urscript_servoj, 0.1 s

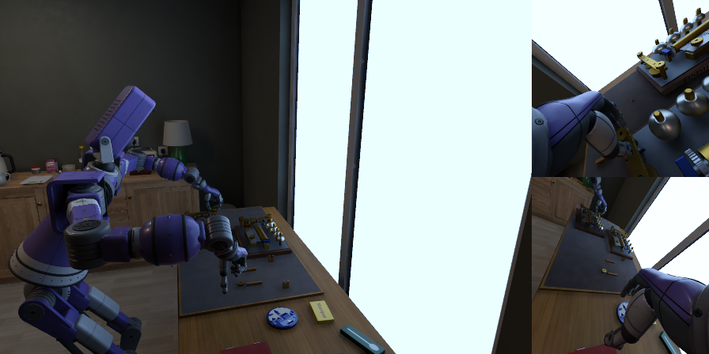R joints 116 82 -88 83 122 -71 -62, 471 -430 205, 0 0 -100, 54 84 0, 47, tips 15 4 124, 15 89 126, 7 43 74, -10 40 66. L joints 106 81 -97 94 66 -37 30, 524 458 98, 3 3 -100, -100 -6 -3, 29, tips 16 -24 124, 24 -69 125, 6 -69 125, -10 -41 64. Torso joints 418. Base. Camera 341 -1270 748, 26 93 -27, 96 -27 0
servoj([2.0187, 1.4375, -1.5382, 1.4434, 2.1254, -1.2384, -1.0897]) # right
rq_move(129) # right
set_thumb([0.015, 0.004, 0.124]) # right
set_index([0.015, 0.089, 0.126]) # right
set_middle([0.007, 0.043, 0.074]) # right
set_ring([-0.010, 0.040, 0.066]) # right
servoj([1.8486, 1.4179, -1.6952, 1.6485, 1.1531, -0.6431, 0.5176]) # left
rq_move(177) # left
set_thumb([0.016, -0.024, 0.124]) # left
set_index([0.024, -0.069, 0.125]) # left
set_middle([0.006, -0.069, 0.125]) # left
set_ring([-0.010, -0.041, 0.064]) # left
set_torso([0.418])
set_base([0.000, 0.000, 0.0000])

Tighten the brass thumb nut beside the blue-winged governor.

servoj([2.0186, 1.4371, -1.5383, 1.4424, 2.1258, -1.2385, -1.0904]) # right
rq_move(130) # right
set_thumb([0.015, 0.005, 0.124]) # right
set_index([0.015, 0.090, 0.126]) # right
servoj([1.8158, 1.3835, -1.6577, 1.7278, 0.8435, -0.8592, 1.0916]) # left
rq_move(178) # left
set_thumb([0.016, -0.025, 0.125]) # left
set_middle([0.007, -0.069, 0.125]) # left
set_ring([-0.010, -0.041, 0.065]) # left
set_base([0.000, 0.000, 0.0001])
